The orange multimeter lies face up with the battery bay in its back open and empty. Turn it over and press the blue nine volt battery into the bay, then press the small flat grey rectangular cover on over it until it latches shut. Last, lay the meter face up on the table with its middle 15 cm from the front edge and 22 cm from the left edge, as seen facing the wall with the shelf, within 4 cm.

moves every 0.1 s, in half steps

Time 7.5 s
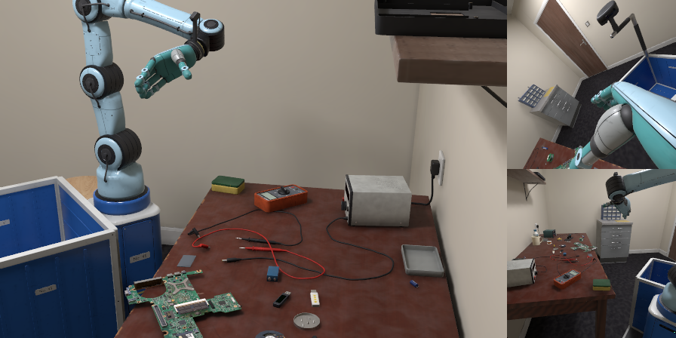C521 R438589652503534406402521505114t518487647i525624648m505625649r485625645l467623622e370550750

hold
Rm500498500
Ri497500500m500477498r500488501l500497501
Ri495500500m500448482r500451492l502474508
Ri494500499m502437454r502431465l507437495
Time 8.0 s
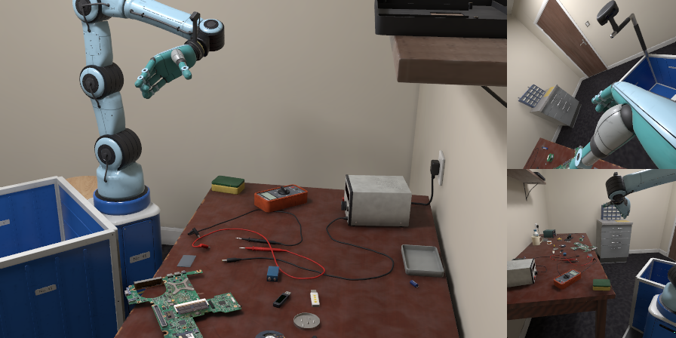C521 R438589652503534406402521505105t518487647i522624648m504596645r485604645l467614626e370550750

Rm503456450r503443437l509429461
Ri498502499m502482466r503475446l506456446
Rl501489459
Rm500499492l500501485
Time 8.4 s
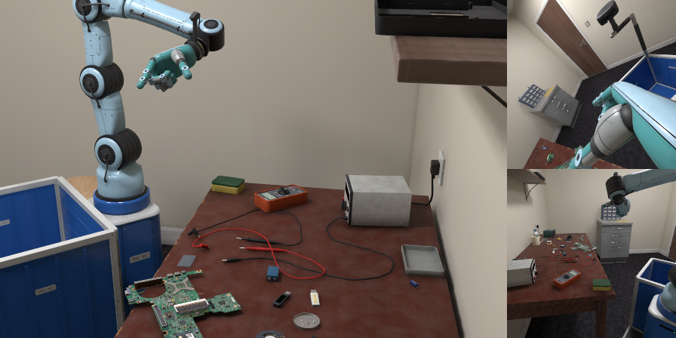C521 R438589652503534406402521505081t518487647i518620649m507552594r488548581l475545578e370550750

Ri499500500r500500498l500502493
R504502502501498501500t500503501i500496500l501501496
R508504503504496504500t500507501i500495500
R521510508510490510500t500507501i500496500
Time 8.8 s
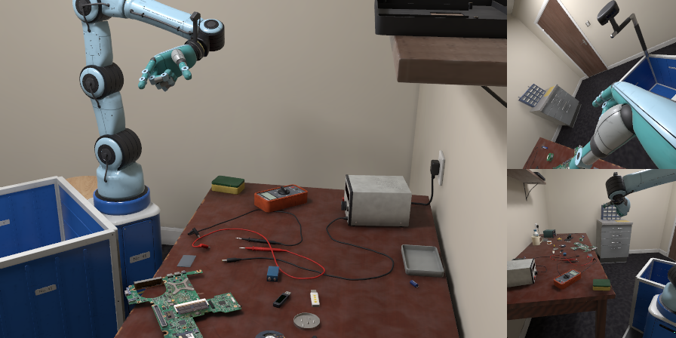C521 R438589652503534406402521504078t518489647i518617649m507552589r488548579l475546571e370550750

R534516512515482516500t500506500i500496500
R545522515519476520500t500504500i500497500
R553528519523472525500t500501500
R557530520525470526500t500508501i500491501m500500498r500500498l500500499
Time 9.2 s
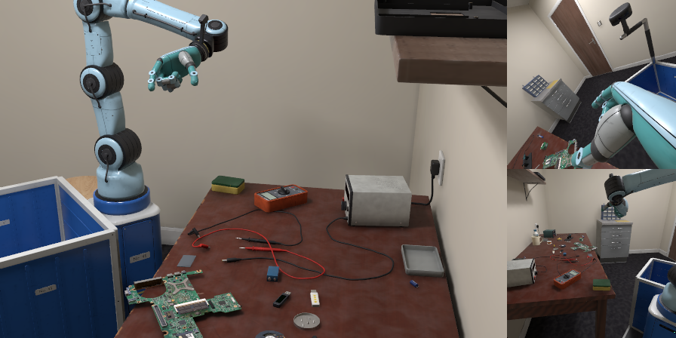C521 R444592654508542410401512497067t518497648i518612649m507552589r488548579l475546571e371549749

R560532520526470528500t500502500i499500500m500500499r501500500l501500500
R562534519526468528500i500502500r500500501l500500501
R563534520525468529500m500500501r500500501l500500501
R563536520525466529500
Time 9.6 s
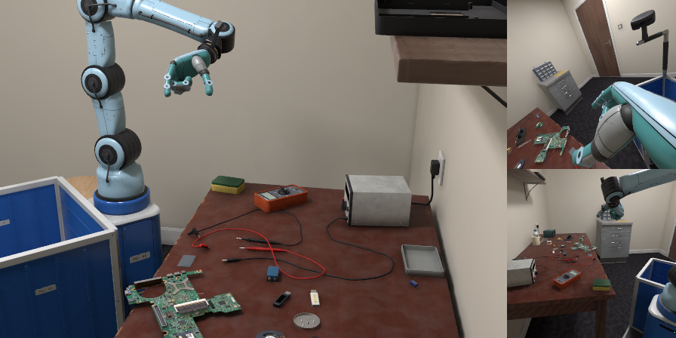C521 R454598657515557419402499481064t518499648i518612650m507552588r488548579l475546571e375549747

R564536522525466529500
R563538520525466529500
R563540520522466529500
R563542520522466529500
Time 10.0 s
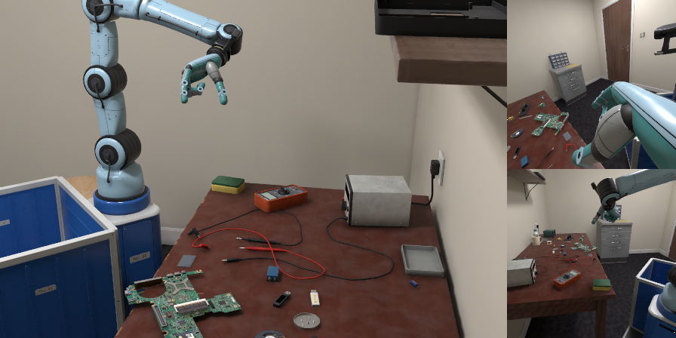C521 R466605661519571432409486460065t518499648i518612650m507552588r488548579l475546571e379549746

R566544520522466529500
R566544520522464529500
R569544520520464530500
R567546522520464530500
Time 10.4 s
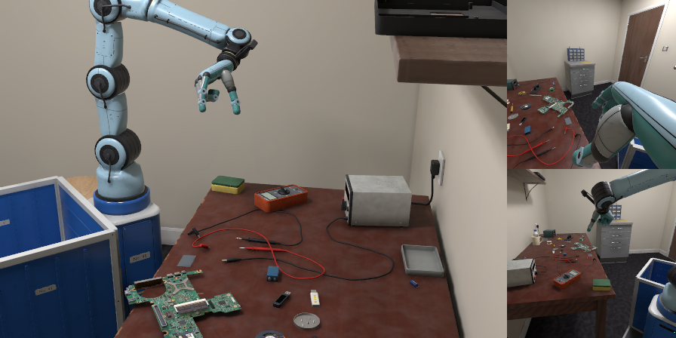C521 R476613665518582445422477442065t518499648i518612650m507552588r488548579l475546571e386549744

R567546522520464530500
R567548522520464530500
R569550520519462529500
R569552520518462530500
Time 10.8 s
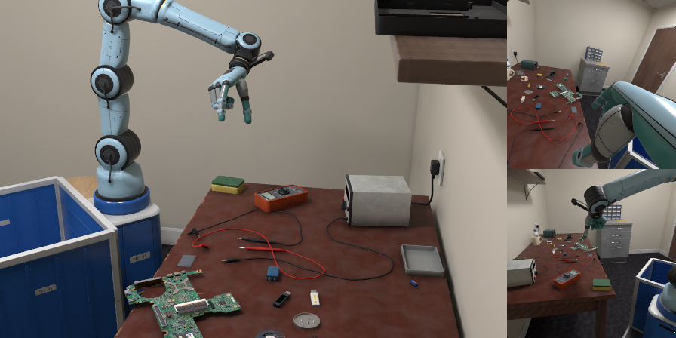C521 R487621669512590458439473425065t518499648i518612650m507552588r488548579l475546571e393550742

R569554520516462529500
R569554520516462529500
R570556522516462529500
R570558522516462529500
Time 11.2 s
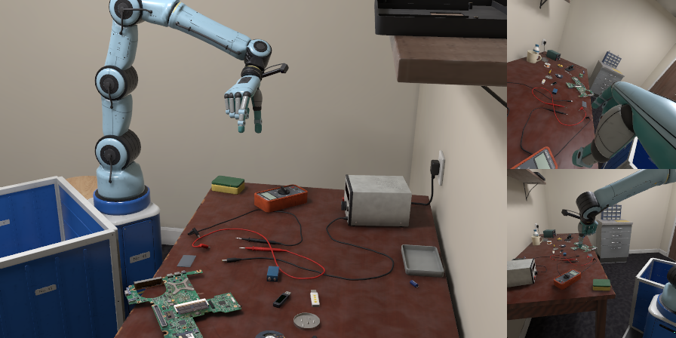C521 R498630673504595468461472412065t518499648i518612650m507552588r488548579l475546571e402551741

R569558523515462527500
R569558523513462529500
R569560523513460529500
R570562522513460529500
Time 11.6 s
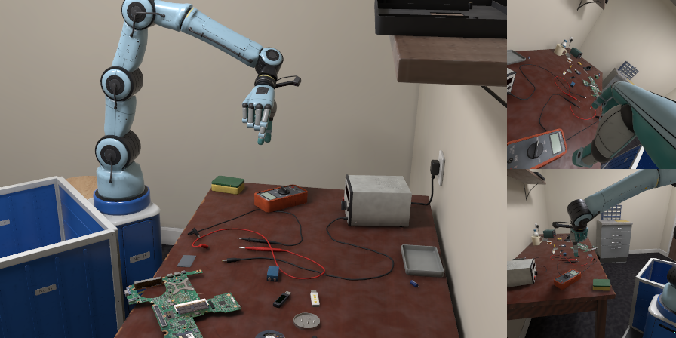C521 R509639677494597476485475404065t518499648i518612650m507552588r488548579l475546571e412553739

R570564522512460527500
R570564525512460527500
R570564525512460527500
R570566525511460526500
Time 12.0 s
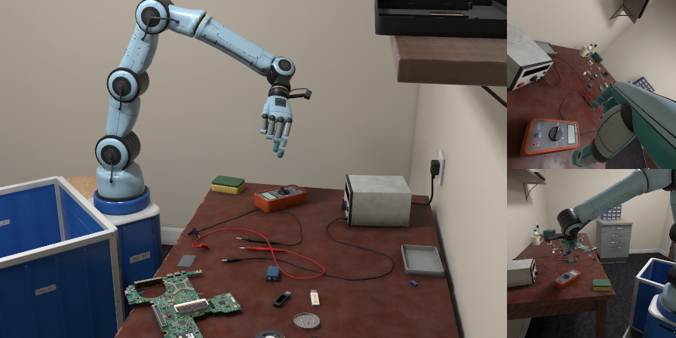C521 R519650681483596480510481402065t518499648i518612650m507552588r488548579l475546571e423557738

R570568525509460527500
R570570525509460527500
R570570525509460527500
R567570525509460524500
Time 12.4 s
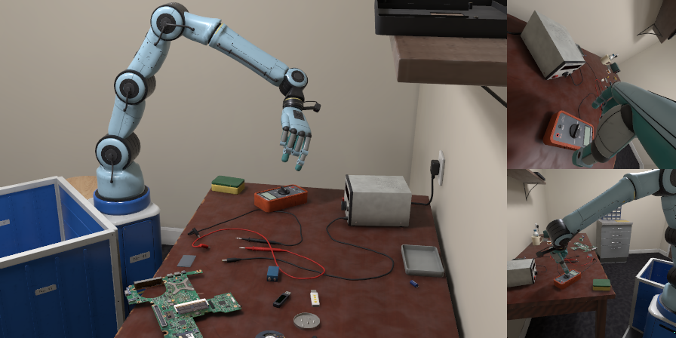C521 R529659684474594480531489405065t518499648i518612650m507552588r488548579l475546571e434562737

R564566525508462523500
R553556521507468519500
R539542515504476513500
R525526509503486509500
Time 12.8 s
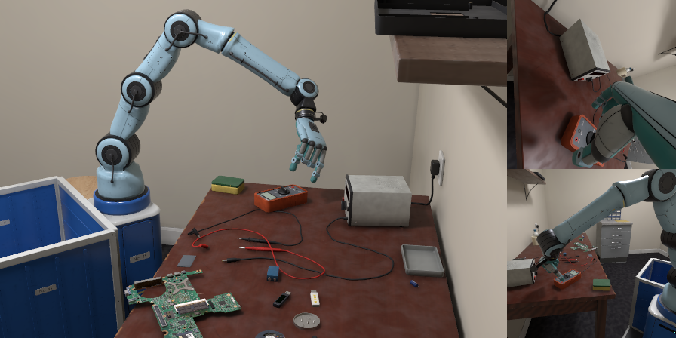C521 R538669687465591478550498413065t518499648i518612650m507552588r488548579l475546571e444567737

R513514505
hold
hold
R499500499
R494506497
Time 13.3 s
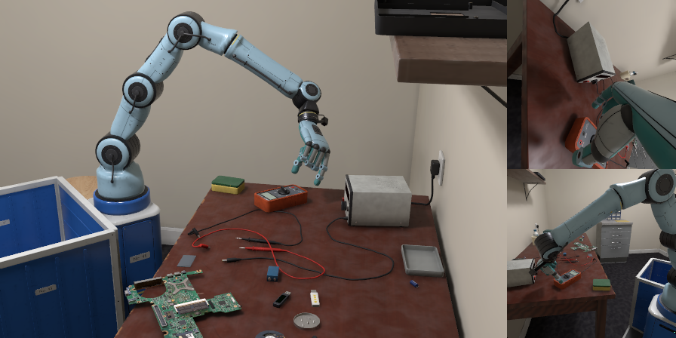C521 R541672688464590477554500416065t518499648i518612650m507552588r488548579l475546571e446568737

R489516494
R480534491
R474548486
R472556485
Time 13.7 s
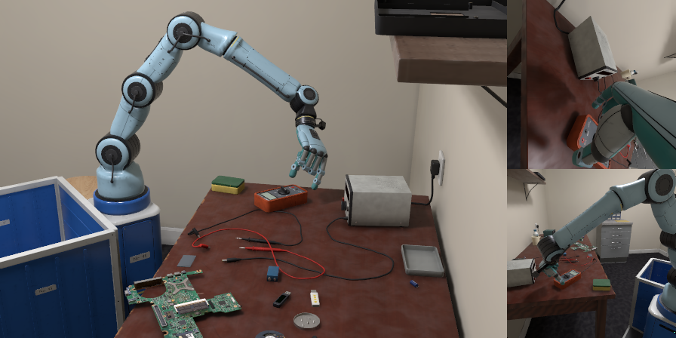C521 R538676687464590477554500416065t518499648i518612650m507552588r488548579l475546571e446568736

R472554485
R479544489
R485530492
R493516496
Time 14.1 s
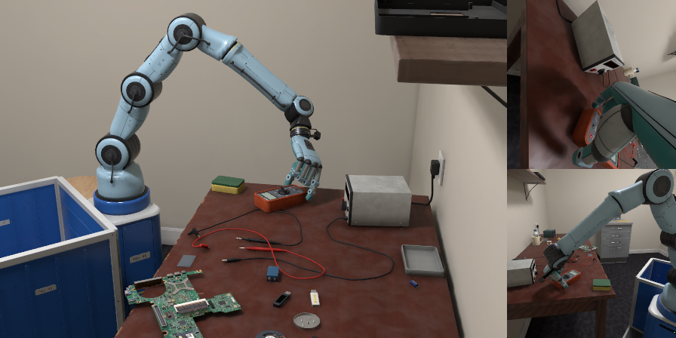C521 R534684685464590477554500416065t518499648i518612650m507552588r488548579l475546571e446569735

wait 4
Rt500503500i500498500
Rt500504500i500496500
Rt500504500
Rt500504500i500496500
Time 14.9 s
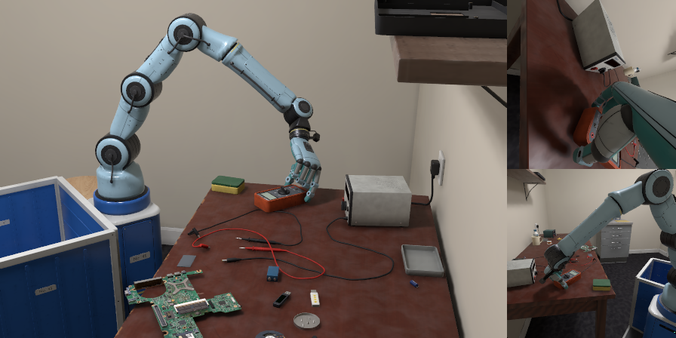C521 R534685685464590477554500416057t518504648i518607650m507552588r488548579l475546571e446569735

Rt500504500i500496500
Rt500504500i500496500
Rt500504500i500496500
Rt500504500i500501500
Rt500504500
Rt499500500i500499500
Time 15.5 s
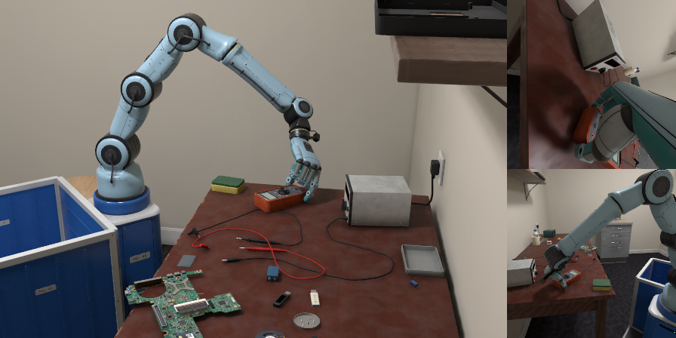C521 R534685685464590477554500416052t518509648i518606649m507552588r488548579l475546571e446569735

Rt500504500i500494500m500500499r500500499l500500499
Rt500508500i500490500m500500496r500500496l501500497
Rt500510500i500489500
Rm500500496r500500496l501501497
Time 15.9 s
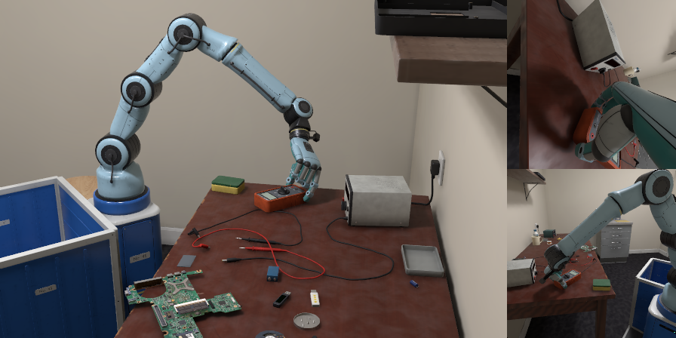C521 R534685685464590477554500416050t518510648i518603649m507552585r488548576l475546569e446569735

Rt500511500i501489500m500500496r500500497l501501497
Rr500500497l501501497
Rm500500496r500500497l500500497
Rm501500496r500501497l500500497
